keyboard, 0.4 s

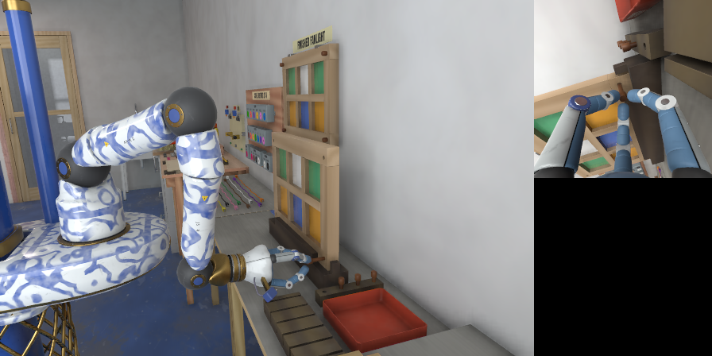R 67 386 787, 92 13 36, -34 69 63, 14, tips 0 -14 146, 14 8 146, -12 8 146. Base. Camera 1263, -1 22 97, 100 4 0

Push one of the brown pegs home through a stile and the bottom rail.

> a8 s2 thumb 0 -1 1 index 0 -1 1 middle -1 0 0
